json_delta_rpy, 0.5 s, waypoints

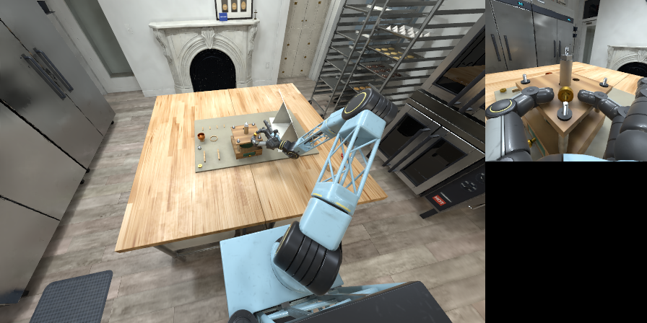R 799 -75 1076, 69 72 1, 72 -69 0, 39, tips 0 -33 158, 30 124 157, 0 30 160, -30 122 159. Base. Camera 15 186 1791, 62 -14 -77, -22 -98 0

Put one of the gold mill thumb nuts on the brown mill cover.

{"arm": {"position": {"x": 2.1, "y": 0.7, "z": 18.0}, "rotation": {"roll": -11.2, "pitch": 10.5, "yaw": -1.0}, "grip": 0.25, "thumb": {"thumb_x": 0.0, "thumb_y": 0.6, "thumb_z": 0.0}, "index": {"index_x": 0.0, "index_y": -0.3, "index_z": 0.0}, "middle": {"middle_x": 0.0, "middle_y": 0.4, "middle_z": -0.1}, "ring": {"ring_x": 0.0, "ring_y": 4.0, "ring_z": -3.9}}}
